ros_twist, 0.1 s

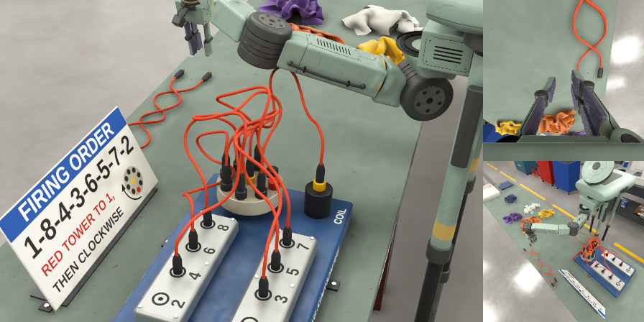R 820 -97 154, -1 -21 -98, 99 -12 2, 28. Base. Camera 22 1333 911, 35 -74 -57, -90 -43 0

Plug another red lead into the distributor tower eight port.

twist: {linear: {x: 0.086, y: -0.187, z: -0.137}, angular: {x: -0.30, y: 0.08, z: 0.29}}
gripper: {position: 0.028}
cmd_vel: {linear: {x: 0.000, y: 0.000}, angular: {z: 0.00}}
